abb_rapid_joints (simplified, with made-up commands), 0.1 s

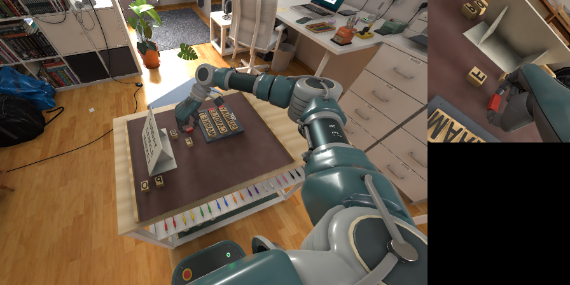R joints 77 40 -88 75 117 -66 -72, 570 -97 32, 0 0 -100, -14 99 0, 18, tips 15 24 124, 15 70 125, 6 43 74, -10 40 66, -21 39 60. Torso joints 578. Base. Camera 122 -30 550, 54 -21 -81, -36 -93 0
MoveAbsJ [77.5,39.5,-88.3,75.1,117.4,-66.3,-72.0], v10, fine, tool0;
g_MoveTo 17.9;
Set_thumb [15.0,24.0,123.9];
Set_index [15.2,70.3,125.4];
Set_middle [6.1,43.5,74.4];
Set_ring [-9.7,40.2,65.9];
Set_little [-21.0,38.9,59.6];
Set_torso [578.5];
Set_base [0.0,0.0,0.0];

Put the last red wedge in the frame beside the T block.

MoveAbsJ [77.4,39.5,-88.3,75.1,117.4,-66.3,-72.0], v10, fine, tool0;
g_MoveTo 13.6;
Set_thumb [15.0,27.0,123.9];
Set_index [15.2,65.3,125.4];
Set_middle [5.7,43.2,74.5];
Set_ring [-9.7,40.1,65.7];
Set_little [-20.8,38.8,59.7];
Set_base [-0.2,0.1,0.0];
